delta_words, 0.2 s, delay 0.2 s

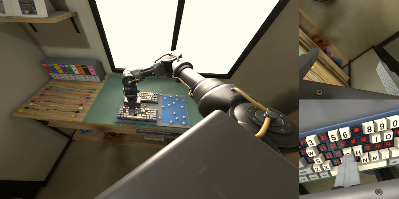R -116 623 402, -2 99 -14, 100 0 -10, 0. L -585 262 3, 0 100 0, -84 0 -54, 110. Head -33 50. Camera 1458, 0 77 64, 100 0 0

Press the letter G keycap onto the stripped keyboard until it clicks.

R right 9 up 18 away 10 ccw 5 open 22 L left 2 away 3 tipaway 0
